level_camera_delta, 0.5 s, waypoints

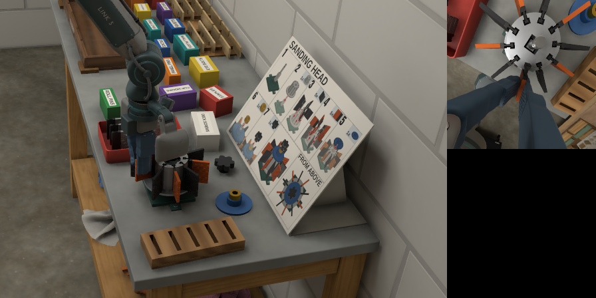R -102 898 1257, 0 100 0, 56 0 -83, 5. Camera 993, 5 55 83, 100 -8 0

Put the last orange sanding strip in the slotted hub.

R500526500500500500511
